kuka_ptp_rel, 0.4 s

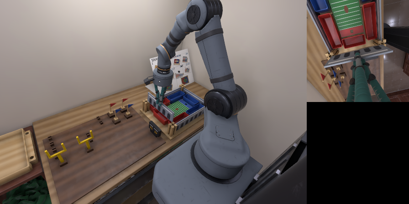R joints 55 -52 30 117 -10 39 46, 480 -144 170, -1 0 -100, -86 -51 0, 12. Torso joints 914. Base. Camera -5 326 719, 59 -51 -63, -61 -79 6

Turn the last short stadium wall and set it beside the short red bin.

PTP_REL {A1 0.07, A2 -0.64, A3 0.70, A4 0.98, A5 0.00, A6 -2.66, A7 1.93}
GRIP(6.9)
